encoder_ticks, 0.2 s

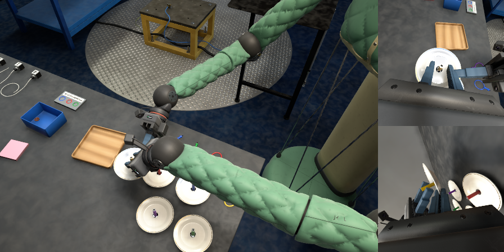R joints 32 14 -40 81 66 -36 57, 910 88 111, 51 78 -36, -27 -25 -93, 3. L joints 58 38 -72 85 -116 41 0, 945 125 134, 50 -48 -72, -70 -71 -1, 31. Torso joints 836. Camera 879 631 887, -14 -62 -77, -98 22 0
2414,2206,1598,2969,2798,1638,2693,3,2702,2480,1227,3021,731,2513,2048,31,836

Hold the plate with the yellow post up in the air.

2413,2206,1599,2969,2799,1640,2692,0,2702,2481,1228,3021,730,2513,2048,30,836
